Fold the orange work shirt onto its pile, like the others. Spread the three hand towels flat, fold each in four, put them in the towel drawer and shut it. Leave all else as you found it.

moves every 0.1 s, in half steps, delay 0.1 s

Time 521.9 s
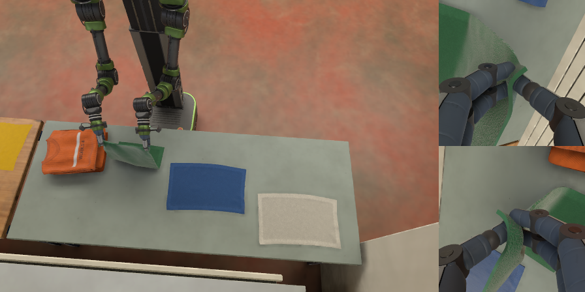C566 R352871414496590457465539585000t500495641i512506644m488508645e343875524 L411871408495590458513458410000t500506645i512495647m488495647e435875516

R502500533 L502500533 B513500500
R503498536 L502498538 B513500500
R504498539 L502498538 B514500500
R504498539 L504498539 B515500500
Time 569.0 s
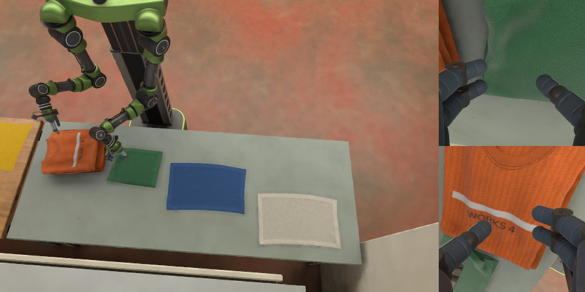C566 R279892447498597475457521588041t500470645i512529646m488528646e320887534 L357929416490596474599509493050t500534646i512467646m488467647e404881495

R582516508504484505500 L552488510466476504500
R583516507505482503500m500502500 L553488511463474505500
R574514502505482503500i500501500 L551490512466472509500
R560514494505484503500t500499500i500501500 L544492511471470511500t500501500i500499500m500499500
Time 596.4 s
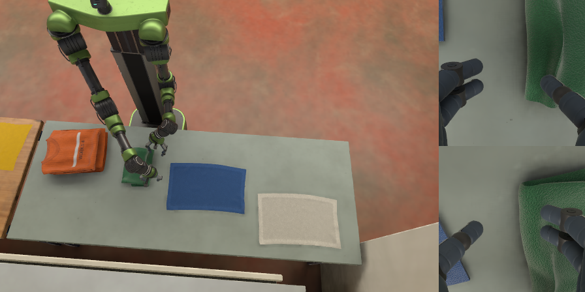C566 R407933387493600500401493510059t500461646i512537647m488537647e352864464 L411933430490592463401493510059t500539646i512462647m488463647e425900533

R467436507499500486500 L468436505498500483500
R468446505500500491500 L468448505
R477464504 L477466504
hold
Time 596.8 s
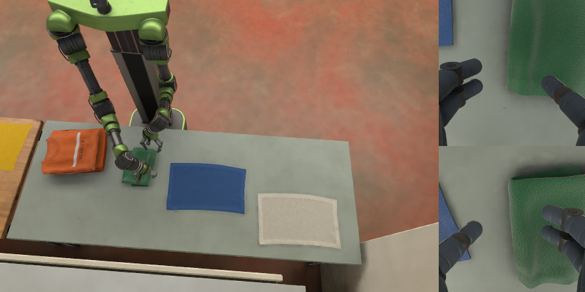C566 R402923387500600499401500510060t500461646i512538647m488537647e347870467 L406923430497593463401501510060t500539646i512462647m488463647e426900531

R496494503
hold
hold
R483490507497504501500t500501500i500499500 L508494490503494504500i500501500
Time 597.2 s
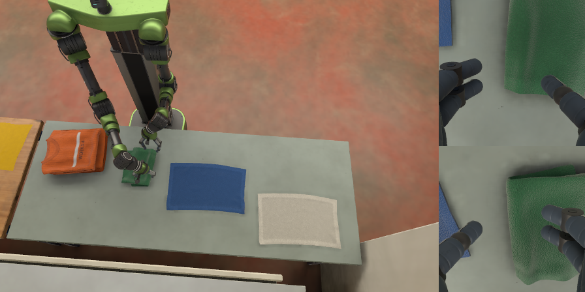C566 R402923387500600500401500510060t500461646i512538647m488537647e347870467 L406923430496593463401500510060t500539646i512462647m488462647e427900531

R466480509497508501500 L517488477504488505500t500499500m500501500
R443470512496514500500t500504499i500497499m500497499 L531482460508478507500t500495499i500504499m500504499
R428460515494518499500t500503500i500497500m500497500 L539478449510472508500t500497500i500503500m500503500
R417456518494520499500t500507499i500495500m500495500 L547474439509468509500t500493499i500505499m500505499
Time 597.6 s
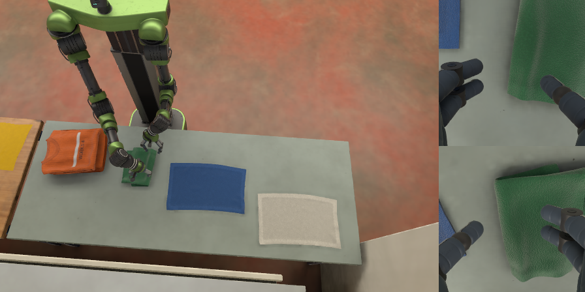C566 R394918389500600497402500517055t500463645i512536646m488536646e342877472 L411920424497594466400496499054t500536645i512465646m488465646e426901523

R414452519493522501500t500502500i500498500m500498500 L548474437510466510500t500499500i500502500m500502500
R414454519493522501500t500505500i500496500m500496500 L546474436510466510500t500495500i500503500m500504500
R414456519493520501500t500500501i500499500m500499500 L540476435511466508500t500500501i500500501m500500501
R413462518495520502500 L528480431510466508500i500501500
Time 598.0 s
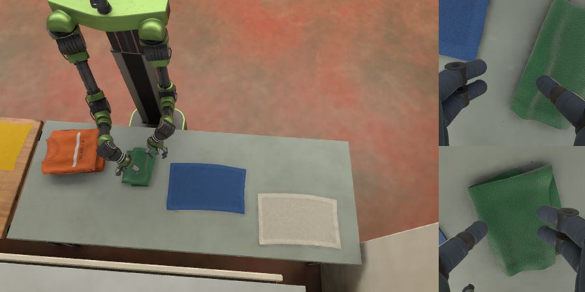C566 R378910392500600492405502530048t500468645i512532646m488532646e335884479 L419916413497596472403490478048t500532645i512467646m488468646e428900510

R409470516496518500500t500499500 L512486424510466508500m500500501
R405478514496516500500 L492494418510466508500i500501500m500501500
R405484512496514500500t500501499 L477498412509466505500t500499499
R405488512496514500500t500501500i500499500m500499500 L467502411509466505500i500501500
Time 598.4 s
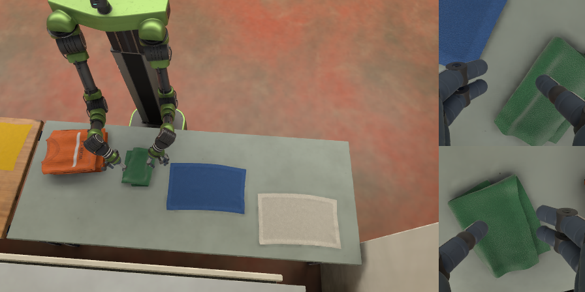C566 R362906394499599489408504540048t500467645i512532647m488532646e328888483 L420915398498598479410489457048t500533646i512468647m488468647e429898496

R405492512496514500500i500499500m500500501 L464502412509466505500t500499500m500501500
R405492512496514500500t500504500i500497500m500497500 L464504412509466505500t500496499i500503499m500504499
R407492511498512499500t500501500i500499500m500499500 L463504414506468506500t500501500i500501500m500501499
R421494511498510499500 L470502426504474505500t500500501
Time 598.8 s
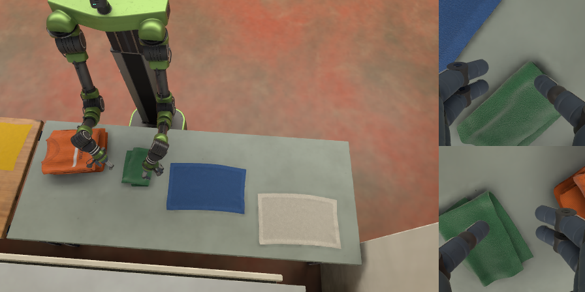C566 R345904396499599487412505547044t500469645i512531647m488531647e321891487 L413916382499599484422489439044t500531645i512469646m488470646e427893482

R441494509498508499500 L476502444504480505500t500501501
R467496507497506501500t500499500 L485500469504488502500
Lm500500501
hold
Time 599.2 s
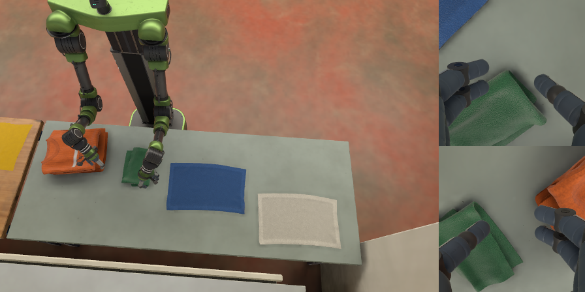C566 R337904397499599486414506551045t500469645i512531647m488531647e319892489 L410916374498599487428490431046t500532646i512469646m488469646e425890476

R499498502
hold
Rm500499500 L500500504i500501500
R504502500502498501500 L495500518496506498500
R510508499503494499500 L490500540493512496500
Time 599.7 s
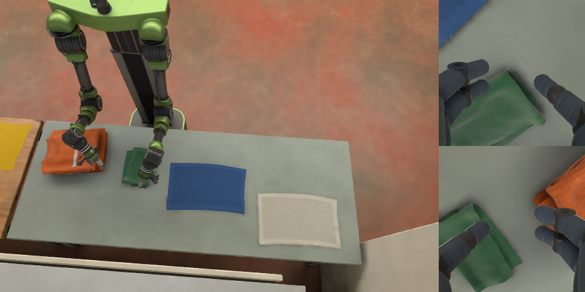C566 R337904397498599486414506551045t500468645i512531647m488531647e319892489 L410916374498599487428490431045t500532646i512469646m488469647e425891477

R516514495503490499500 L481502567491522495500
R520520493504488500500t500501500i500499500 L475502587488528493500t500499500m500501500
R521522491504486502500 L470504597488532493500
R524522490504486502500 L470504600486534492500
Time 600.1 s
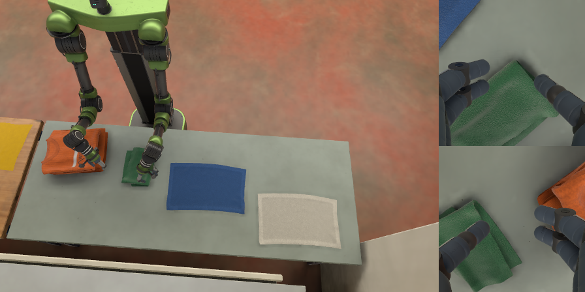C566 R340907395499599488411504546045t500469645i512531647m488530647e320891487 L407917386500598480419488443045t500531646i512470646m488470647e425896490

R524522490504484500500 L469504602486534492500
R524522490504484500500t500501500m500499500 L469504602486534492500i500501500
R523524492504486500500 L469504602488534493500
R524524490504486500500 L470506600488534493500
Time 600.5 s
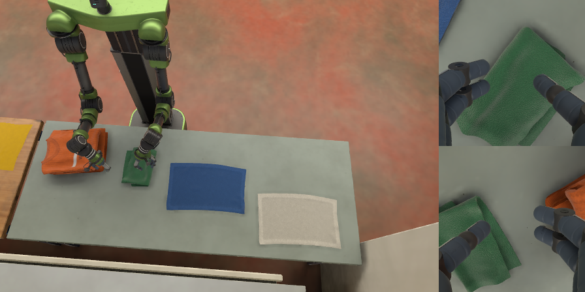C566 R344911393499600491407503537044t500469645i512530647m488530647e321889484 L401918404499596472408488462044t500531646i512470646m488470647e425900508

R525526491504486500500 L466508595488534493500
R530528491504484500500 L458514589486534492500t500499500m500501500
R540536494505484498500i500499500m500499500 L445522575491532488500i500501500
R548544496505484496500 L432530561494528485500
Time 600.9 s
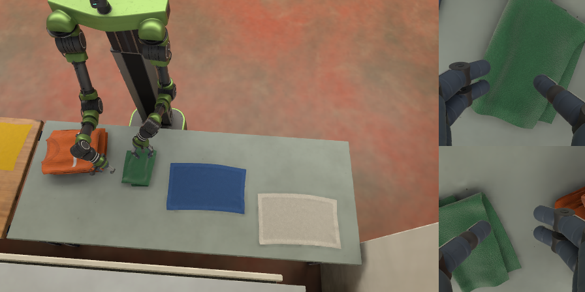C566 R349916392500600494404501528043t500470645i512530647m488530647e323887481 L395920420497593464402491483043t500531646i512470646m488470647e427901524

R556550498503484495500 L420538543499524481500
R557552499503482495500 L415544531499524481500t500499500m500501500
R559552500504484493500t500504499i500497499m500497499 L411548525499522481500i500501500
R558552502504484493500t500501500i500499500m500499500 L412546523499522481500
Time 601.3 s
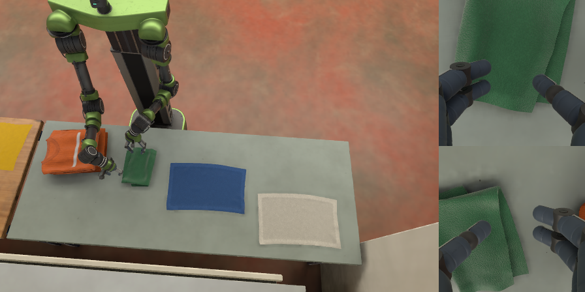C566 R359925391503600497402503518042t500470645i512529647m488529647e326886479 L381927428502593462400502499042t500530646i512471646m488471647e429901524

R551544503501486494500 L424538518500518484500
R538532502500490496500 L443528517500514488500
R522518501 L467516510501508494500
R511506501501498498500 L485508506
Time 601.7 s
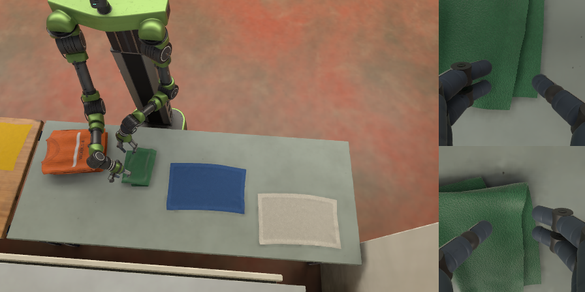C566 R368933391506600499401506511040t500471645i512528646m488528646e328884478 L368933430507592461401512509041t500529646i512472646m488472647e427901520

R502500501 L496502503500502500500
hold
hold
R501506503 L502506501
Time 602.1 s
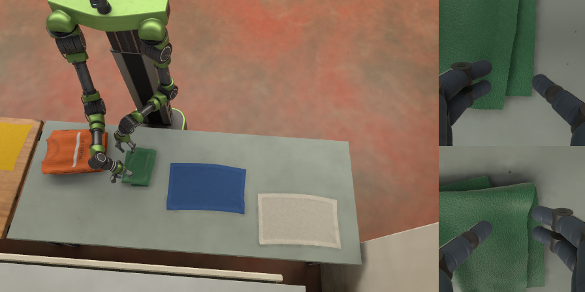C566 R368934391507600499401507510040t500471645i512528646m488528647e328884477 L367934431507592462401512510041t500529646i512472646m488472647e427901520

R501514503 L502514501
R501526503 L504526502
R501534503 L504536502
R501538503 L506540501
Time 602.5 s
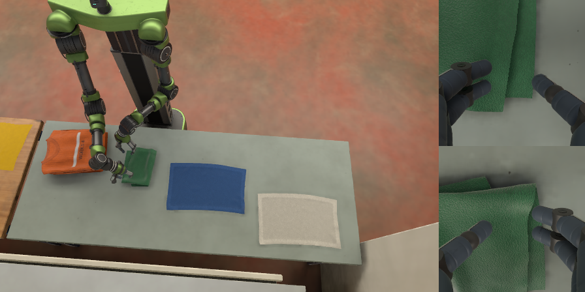C566 R369937391507600499401507510040t500471645i512528646m488528647e328884477 L368937431507592462401512510041t500529646i512472646m488472647e428901521

R502538501 L506540501
R502532501 L504534502
R502524501 L504526502
R499514502 L502514501
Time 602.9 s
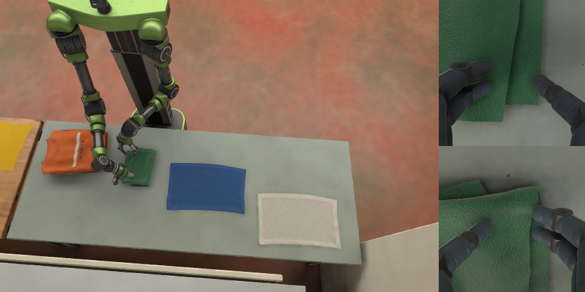C566 R369943391507600500401507510040t500471645i512528646m488528647e328884477 L369944431507592462401512510041t500529646i512472646m488471647e429901522

L501508503
Lm500501500
hold
hold
